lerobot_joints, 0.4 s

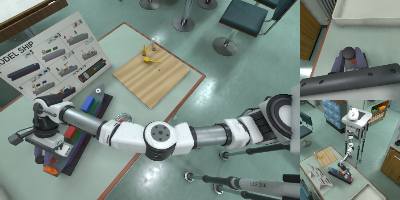R joints -37 98 106 39 121 88 -93, 908 384 1030, 0 75 -66, 100 0 0, 27. Torso joints 672. Base. Camera 556 268 1625, 13 -40 -91, -92 -38 3
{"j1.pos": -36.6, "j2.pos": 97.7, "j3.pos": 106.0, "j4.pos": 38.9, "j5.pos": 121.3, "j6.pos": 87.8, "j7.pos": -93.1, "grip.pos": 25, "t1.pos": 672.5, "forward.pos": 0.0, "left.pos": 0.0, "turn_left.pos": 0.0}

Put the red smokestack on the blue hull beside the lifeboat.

{"j1.pos": -36.4, "j2.pos": 95.9, "j3.pos": 106.6, "j4.pos": 38.7, "j5.pos": 121.9, "j6.pos": 86.8, "j7.pos": -94.5, "grip.pos": 13, "t1.pos": 672.5, "forward.pos": 0.1, "left.pos": 0.0, "turn_left.pos": 0.0}
